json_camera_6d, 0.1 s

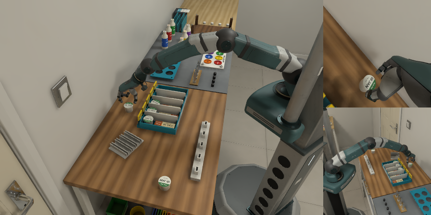R -173 -33 1270, 1 75 67, -99 -7 9, 36, tips 15 12 124, 16 82 126, 6 43 75. Base. Camera 866, -1 -76 -65
{"arm": {"position": [-0.173, -0.033, 1.270], "rotation": [-0.115, 0.662, -0.740, -0.993, -0.068, 0.093], "gripper": 0.036, "thumb": [0.015, 0.012, 0.124], "index": [0.016, 0.082, 0.126], "middle": [0.006, 0.043, 0.075]}, "base": [0.000, 0.000, 0.000]}

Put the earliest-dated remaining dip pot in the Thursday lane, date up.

{"arm": {"position": [-0.174, -0.028, 1.273], "rotation": [-0.115, 0.663, -0.740, -0.993, -0.069, 0.093], "gripper": 0.037, "thumb": [0.015, 0.011, 0.124], "index": [0.015, 0.084, 0.126], "middle": [0.006, 0.043, 0.075]}, "base": [0.000, 0.000, 0.000]}
